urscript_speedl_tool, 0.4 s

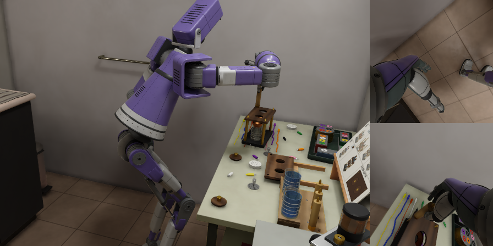R 444 500 1836, 0 100 1, 42 -1 91, 33, tips 14 23 124, 23 71 125, 6 71 125, -10 40 65. L -199 1027 1923, -25 59 -76, -7 -80 -60, 96, tips 15 12 123, 21 -106 124, 4 -106 125, -13 -107 122. Base. Camera 1512, 2 37 93, 100 -5 0

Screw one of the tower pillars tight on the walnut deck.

speedl(in_tool([0.000, 0.000, 0.000, 0.00, 0.00, 0.00]), a=5) # right
rq_move(188) # right
set_thumb([0.002, 0.005, 0.000]) # right
set_index([0.000, -0.017, 0.001]) # right
set_middle([0.000, -0.013, 0.000]) # right
set_ring([0.000, 0.000, 0.000]) # right
speedl(in_tool([0.000, 0.000, 0.000, 0.00, 0.00, 0.00]), a=5) # left
rq_move(0) # left
set_thumb([0.000, 0.000, 0.000]) # left
set_index([0.000, 0.000, 0.000]) # left
set_middle([0.000, 0.000, 0.000]) # left
set_ring([0.000, 0.000, 0.000]) # left
set_base([0.000, 0.000, 0.000])
